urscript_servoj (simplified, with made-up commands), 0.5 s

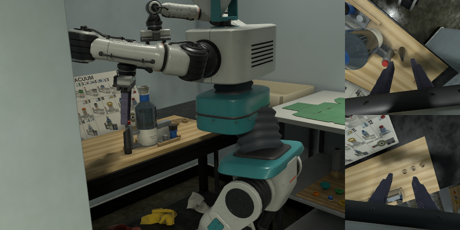R joints 115 29 -98 80 -69 99 -87, 505 -155 290, 0 0 -100, -67 -74 0, 52. L joints 109 49 -105 126 94 -85 -71, 380 197 154, 10 6 -99, -56 83 0, 45. Torso joints 294. Base. Camera -576 1148 512, 59 -76 -25, -80 -60 -6
right: servoj([2.0132, 0.5054, -1.7022, 1.3967, -1.2039, 1.7199, -1.5158])
right: rq_move(151)
left: servoj([1.9083, 0.8577, -1.8310, 2.2020, 1.6336, -1.4761, -1.2349])
left: rq_move(166)
set_torso([0.294])
set_base([0.000, 0.000, 0.0000])

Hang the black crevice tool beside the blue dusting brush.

left: servoj([1.8996, 0.8565, -1.8364, 2.2023, 1.6229, -1.4704, -1.2236])
left: rq_move(196)
